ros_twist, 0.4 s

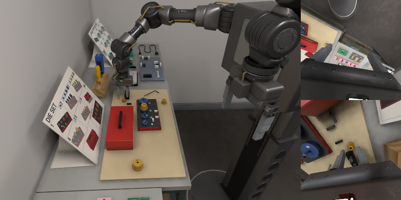R 529 -472 62, 0 0 -100, 90 -44 0, 36. L 371 230 422, 0 0 -100, 0 100 0, 110. Base. Camera 713 523 755, -27 -76 -59, -95 32 2

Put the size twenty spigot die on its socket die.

right_twist: {linear: {x: 0.001, y: -0.001, z: -0.037}, angular: {x: 0.00, y: 0.00, z: 0.00}}
right_gripper: {position: 0.036}
left_twist: {linear: {x: 0.000, y: 0.000, z: 0.000}, angular: {x: 0.00, y: 0.00, z: 0.00}}
left_gripper: {position: 0.110}
cmd_vel: {linear: {x: 0.000, y: 0.000}, angular: {z: 0.000}}
